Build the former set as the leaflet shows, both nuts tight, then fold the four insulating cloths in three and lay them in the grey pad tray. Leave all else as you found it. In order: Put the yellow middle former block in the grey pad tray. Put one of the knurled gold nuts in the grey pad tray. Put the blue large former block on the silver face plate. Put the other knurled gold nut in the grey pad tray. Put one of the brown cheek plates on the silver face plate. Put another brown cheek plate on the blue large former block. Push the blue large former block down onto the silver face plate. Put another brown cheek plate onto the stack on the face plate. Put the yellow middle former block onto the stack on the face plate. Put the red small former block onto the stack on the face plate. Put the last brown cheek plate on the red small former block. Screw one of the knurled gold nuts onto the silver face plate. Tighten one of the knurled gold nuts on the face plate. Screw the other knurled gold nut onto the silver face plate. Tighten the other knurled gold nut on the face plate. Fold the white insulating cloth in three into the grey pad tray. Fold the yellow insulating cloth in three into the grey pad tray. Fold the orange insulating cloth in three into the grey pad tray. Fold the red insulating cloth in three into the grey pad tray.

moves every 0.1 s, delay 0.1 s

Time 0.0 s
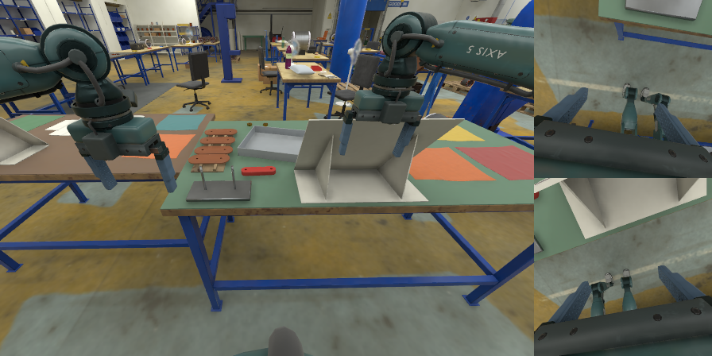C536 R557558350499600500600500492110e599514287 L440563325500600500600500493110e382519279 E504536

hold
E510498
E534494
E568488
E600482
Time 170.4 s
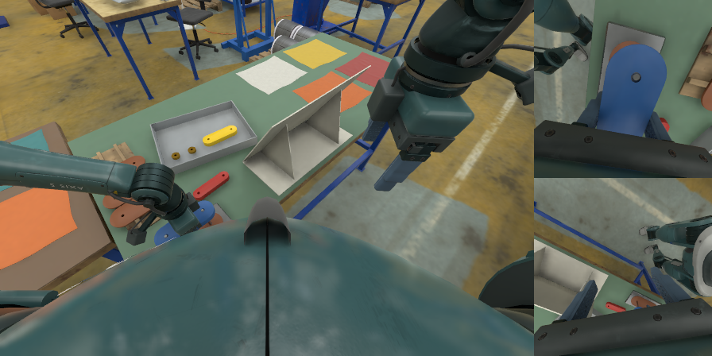C555 R542562300500600500490500400088e614505278 L450631299500600501433500574055e384542287 E500555

hold
L500501501500500500531
hold
hold
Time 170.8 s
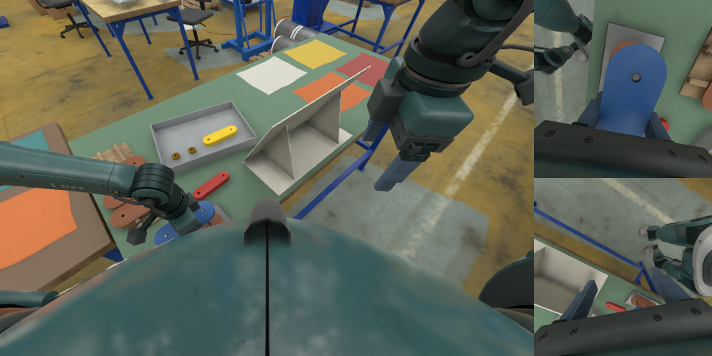C555 R542562300500600500490500400088e614505278 L450631299500600501433499574059e384542287 E500555

hold
hold
hold
hold
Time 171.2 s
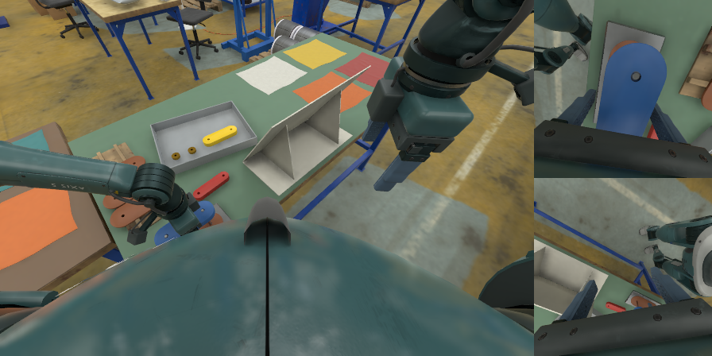C555 R542562300500600500490500400088e614505278 L450631299500600501433499574086e384542287 E500555

hold
L500491499
L500480499
L500470500
L500464500
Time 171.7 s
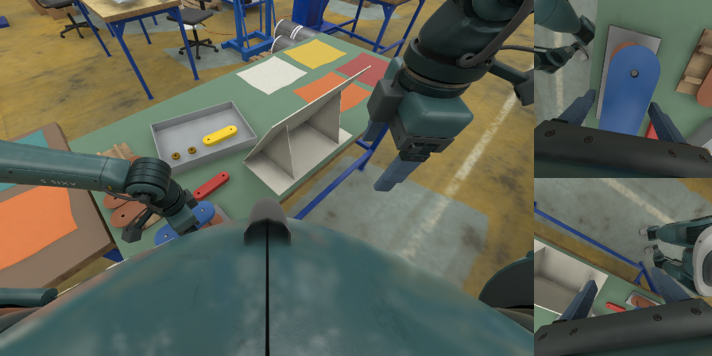C555 R542562300500600500490500400088e614505278 L450625299500600501433499574086e383540286 E500555

L500462499e495479493
L499463499
L500470500
L500480500
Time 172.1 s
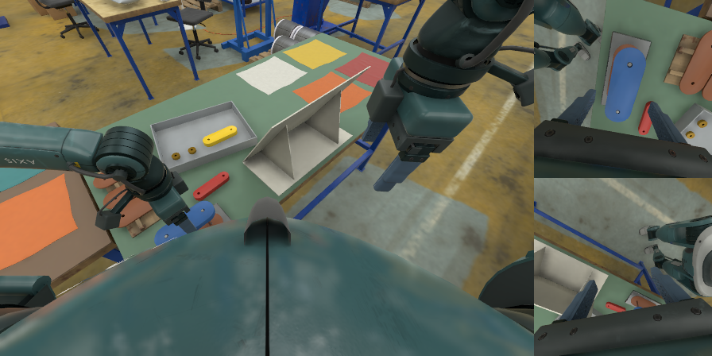C555 R542562300500600500490500400088e614505278 L450609299500600501433499574086e380532282 E500555

L500490500
hold
hold
hold
L491503506
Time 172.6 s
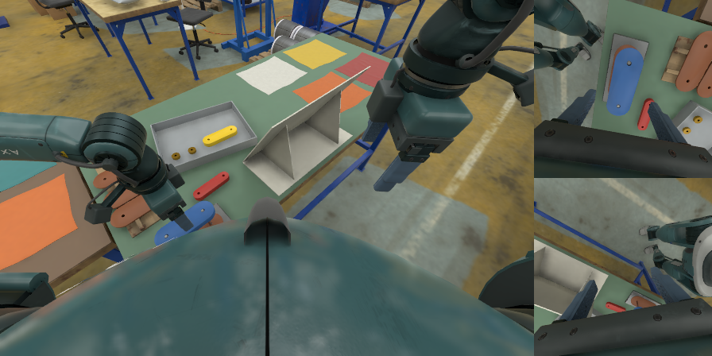C555 R542562300500600500490500400088e614505278 L450605298500600501433500574086e379530281 E500555

L482505513
R500500500 L473507520
L468508524
L465509525
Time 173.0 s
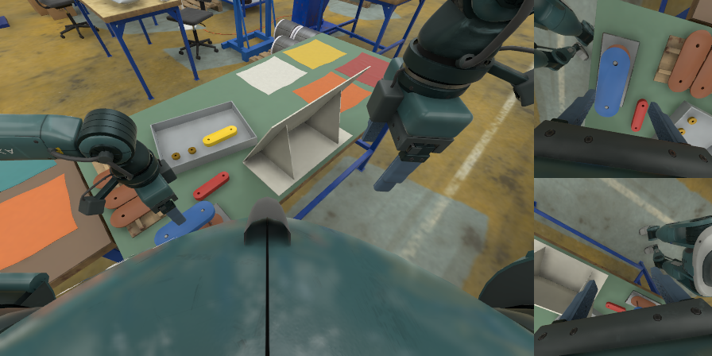C555 R542562300500600500490500400088e614505278 L445606302500600501433500574086e376531276 E500555

L464509526
L465509526500500501500
L465509527
L465510527e499499497
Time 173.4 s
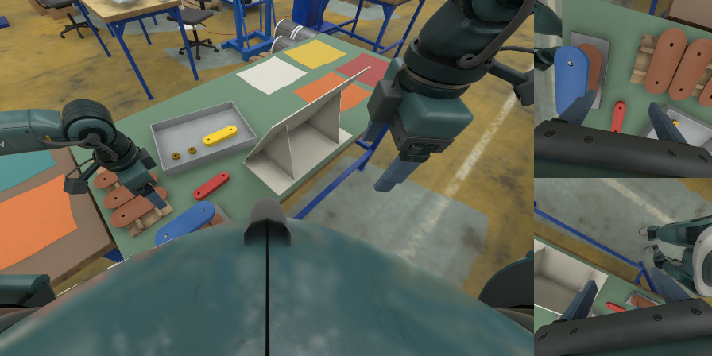C555 R542562300500600500490500400088e614505278 L427611315500600500433500574086e372533269 E500555

L465511526500500500500
L466511526
L467513525
L467514526
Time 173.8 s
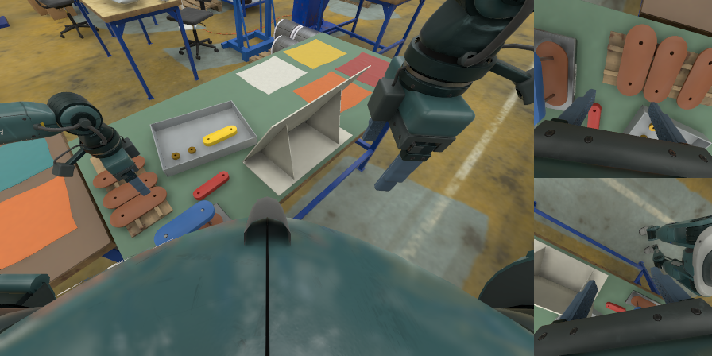C555 R542562300500600500490500400088e614505278 L412615327500600500433500574086e372533269 E500555

L467514526
L466515526
L467515526
L467514526
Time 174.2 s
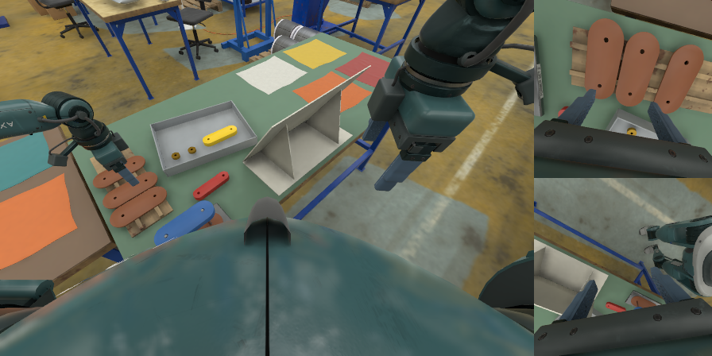C555 R542562300500600500490500400088e614505278 L397621338500600500433500575086e374536274 E500555

L467514526
L466515526
L468514525
L475511519
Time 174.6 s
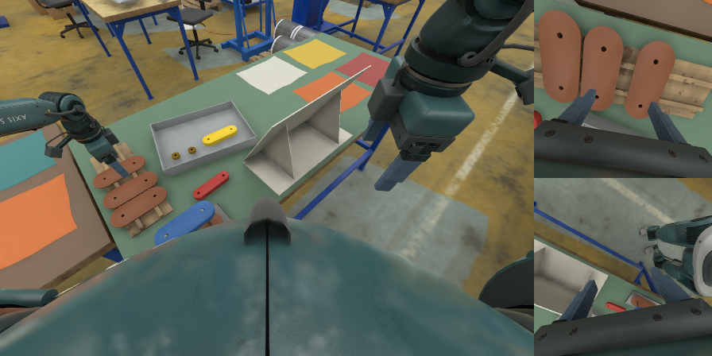C555 R542562300500600500490500400088e614505278 L382628350500600500433500575086e380541282 E500555

L482508513
L491504507
hold
L499499500
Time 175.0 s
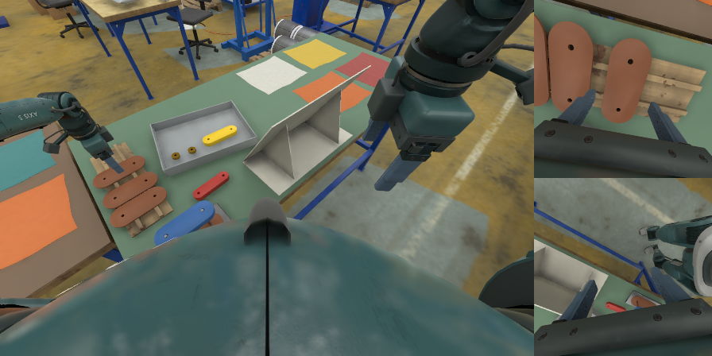C555 R542562300500600500490500400088e614505278 L374632356500600500433500575086e386546288 E500555

hold
R498501500500500500492 L500500500
R490503499500498500500 L500501500
R480505499500495500500 L499503500
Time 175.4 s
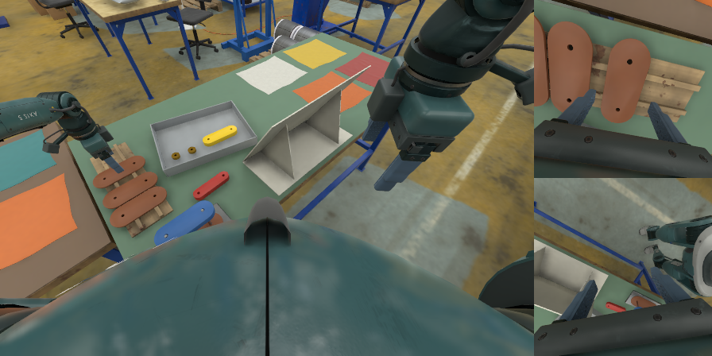C555 R542562300500600500490500400086e614505278 L374631356500600500433500575086e386546288 E500555

R468507499500492500500 L499504500
R460509498500490500500 L499504499
R458509498500490500500e460489528 L499505499
R457509497500490500500e458491526 L499505499
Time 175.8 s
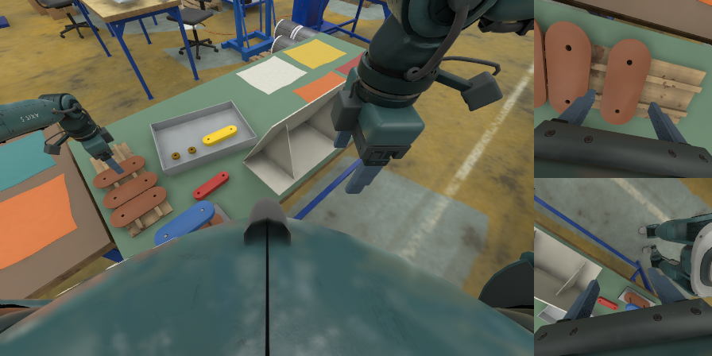C555 R529565299500600500501500400080e603502288 L373633356500600500433500575086e386547288 E500555

R457510497500490501500e457496523 L499504500
R458510498500490501500e458499520 L499504500
R458510498500490500500e456500518 L500504499
R458510498500490500500 L500505499
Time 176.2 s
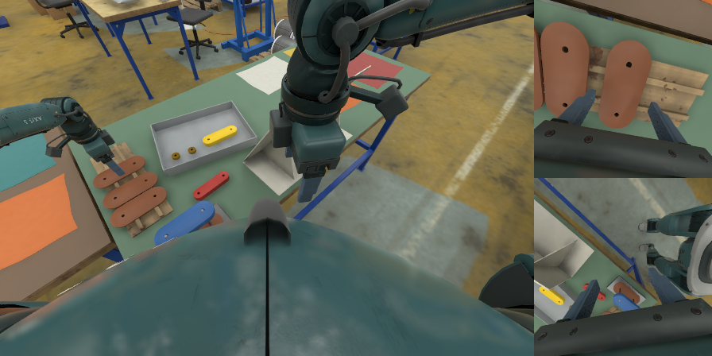C555 R510569298500600500517500401080e584500299 L373635355500600500433500575086e386548289 E500555

R457509498500490501500 L499505499
R457509497500490501500 L499504500
R458510497500490500500 L499504500
R459510498500490500500 L499505499
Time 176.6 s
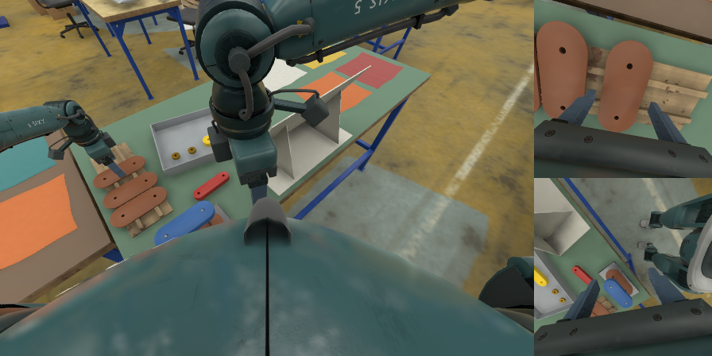C555 R491574296500600500532500405080e564502305 L373637355500600500433500575086e387549289 E500555

R457510498500490501500 L500505499
R458510498500490501500 L500504500
R462514498501491501500 L500504500
R465519499501491501500e465511496 L500505500
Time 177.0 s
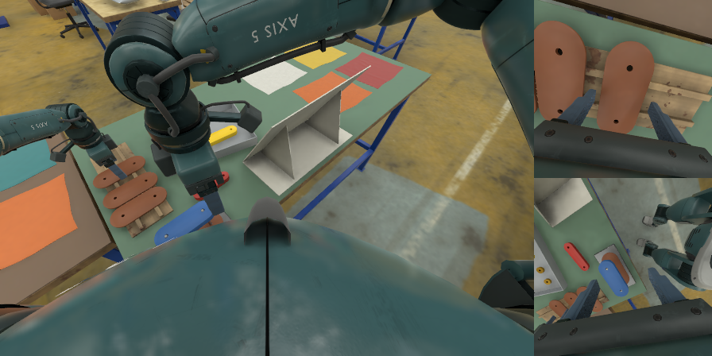C555 R472578295501600499546499411080e545507307 L373639355500600500433500575086e388550289 E500555

R471527501500492500500e470516497 L499505500
R478533503500493500500 L499504499
R482537503500494501500 L500504500
R484539503500494500500 L500504500
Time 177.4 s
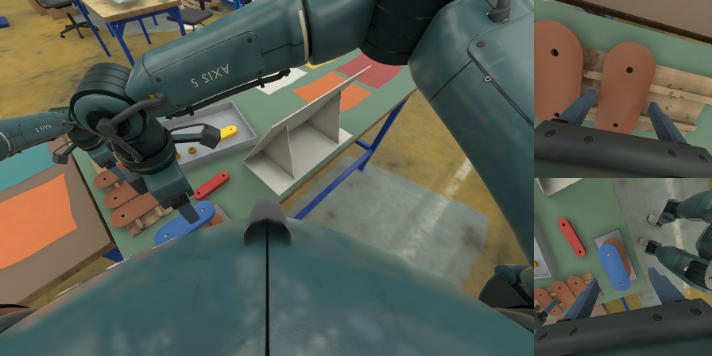C555 R459590296500600500557500418080e531515306 L372641355500600500433500575086e388552290 E500555

R484540503500494500500 L500505500
R484538504501494501500e485538499 L500505499
R487531503501495501500e494548502 L500504500
R492522502500496500500e498546500 L500502500
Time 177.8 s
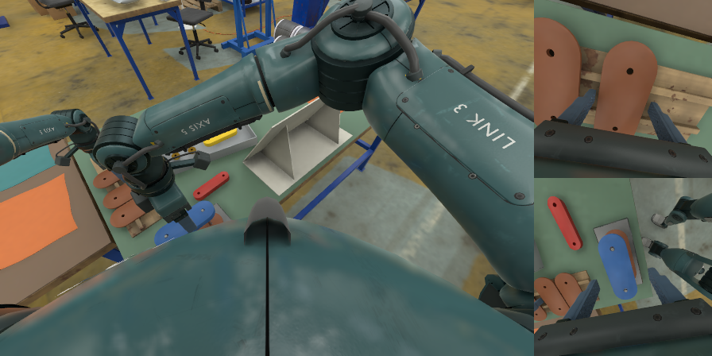C555 R452607297500600500564500423080e523529305 L372643355500600500433500575086e389553290 E500555

R496511501e499527499
Re502508500 L500500500
hold
hold
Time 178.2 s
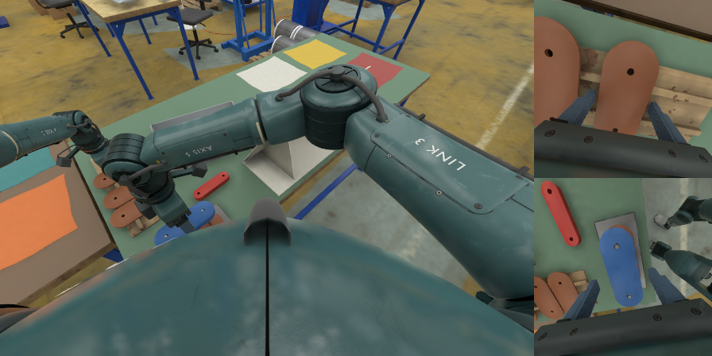C555 R449613298500600500567500426080e522541305 L372644355500600500433500575086e390554290 E500555

L500500500500500500460
L500500500500500500460
L500500500500500500460
L500500500500500500460
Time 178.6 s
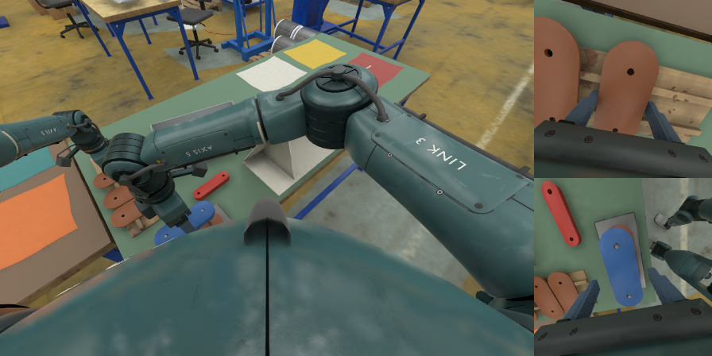C555 R449613298500600500567500426080e522541305 L372644355500600500433500575075e390554290 E500555

L500500500500500500490
L500500500500500500490
L500500500500500500490
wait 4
R500503500
R500507500
R500511499e501510499
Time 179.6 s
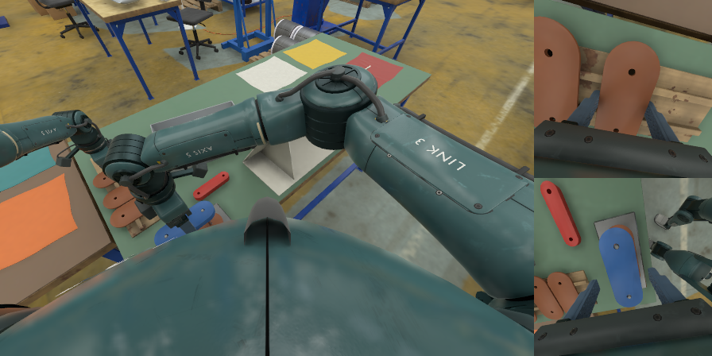C555 R449614298500600500567500426080e522541305 L372644355500600500433500575071e390554290 E500555

R500513499e502513499
R501513500e502513499
R501512500e502511499
R500510500e499510498
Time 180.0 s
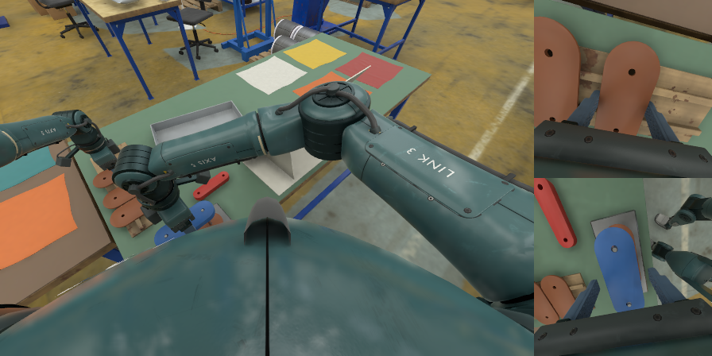C555 R449619297500600500567500426080e523546304 L372644355500600500433500575071e390554290 E500555

R500507500
R500503500
R500501500
hold
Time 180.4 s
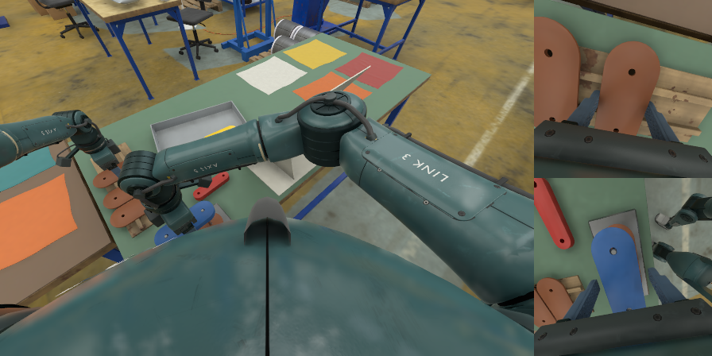C555 R449622297500600500567500426080e523549304 L372644355500600500433500575071e390554290 E500555

hold
R500500500500500500497
hold
R500500500500501500497
hold
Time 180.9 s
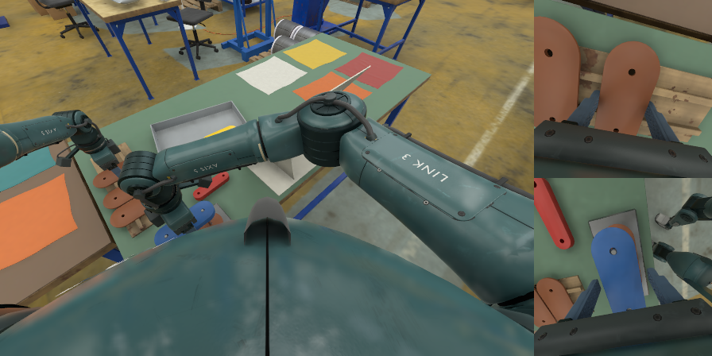C555 R449622297500600500567500426074e523549304 L372644355500600500433500575071e390554290 E500555

R500500500500500500497
hold
R500500500500500500497
hold
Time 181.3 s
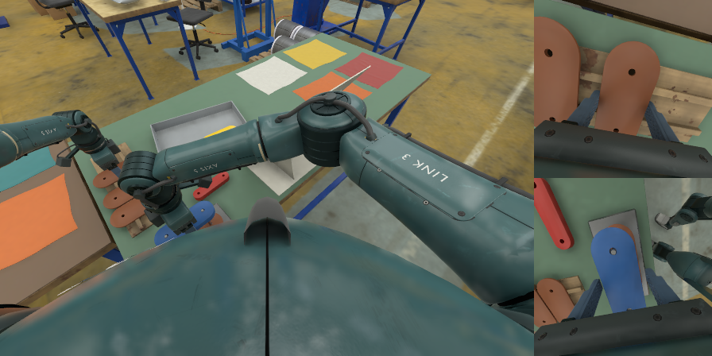C555 R449622297500600500566500425068e523549304 L372644355500600500433500575071e390554290 E500555

R500500500500500500497
hold
R500500500500500500497
hold
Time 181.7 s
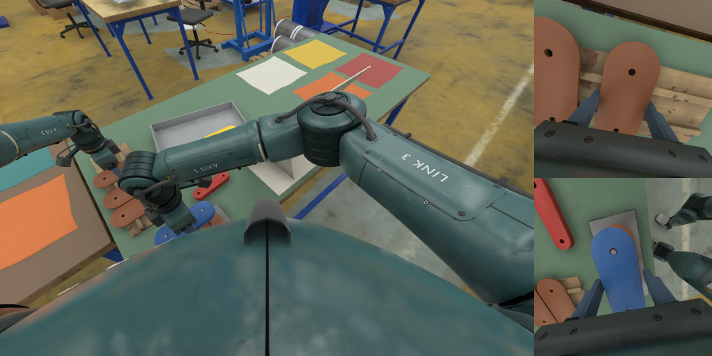C555 R449622297500600500566500425062e522549304 L372644355500600500433500575071e390554290 E500555

R500500500500500500497
hold
R500500500500500500497
hold
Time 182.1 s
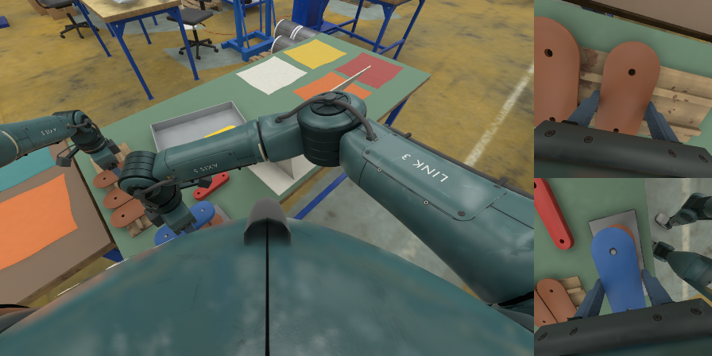C555 R449622297500600500566500425056e523549304 L372644355500600500433500575071e390554290 E500555

R500500500500500500497
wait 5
R499500500
hold
hold
R500501500
